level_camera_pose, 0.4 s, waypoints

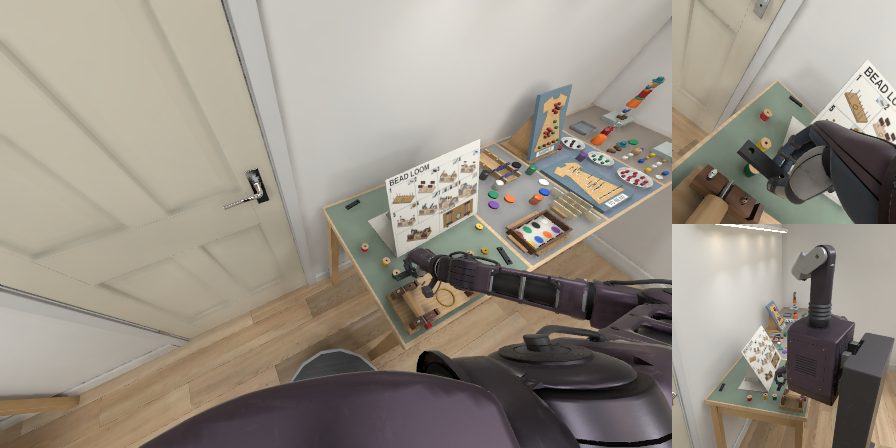R 225 633 273, -1 100 0, -41 -1 91, 13, tips 13 25 105, 20 51 105, 5 50 105, -9 36 47, -18 35 42. Base. Head -8 55. Camera 747, 0 82 57, 100 0 0
R556658318499600500459499591013t500500500i500500500m500500500r500500500l500500500 B500500500 E500500

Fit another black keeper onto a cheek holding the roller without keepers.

R556660311499600499455500589001t502519494i499490497m499491496r500499500l501499501 E499500
